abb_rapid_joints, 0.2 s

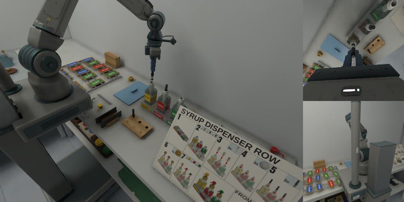R joints -11 35 -57 105 34 59 -18, 476 -246 271, 0 0 -100, -66 -75 0, 11. Torso joints 602. Base. Camera -74 -706 648, 59 49 -64, 67 -74 6
MoveAbsJ [-11.1,35.5,-56.6,105.1,34.3,58.6,-17.8], vmax, fine, tool0;
g_MoveTo 10.6;
Set_torso [602.3];
Set_base [0.0,0.0,0.0];

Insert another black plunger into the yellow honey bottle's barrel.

MoveAbsJ [-10.1,36.0,-55.3,105.9,35.3,57.4,-19.2], vmax, fine, tool0;
g_MoveTo 0.0;
Set_base [-0.2,0.0,0.0];
